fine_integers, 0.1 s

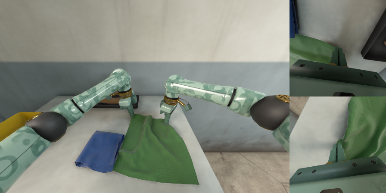R 603 -120 855, -5 4 -100, -82 57 6, 2. L 634 72 878, -1 -16 -99, 100 -10 1, 2. Base. Head 0 32. Camera 227 0 1242, 85 0 -52, 0 -100 0
60347,-11980,85529,14397,-27610,-924,243,63426,7213,87790,22403,20308,-1730,185,0,0,0,-2,5513

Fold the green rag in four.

60407,-12132,85805,14611,-27574,-867,569,63437,7222,87862,22323,20222,-1723,448,4,-13,0,-23,5509
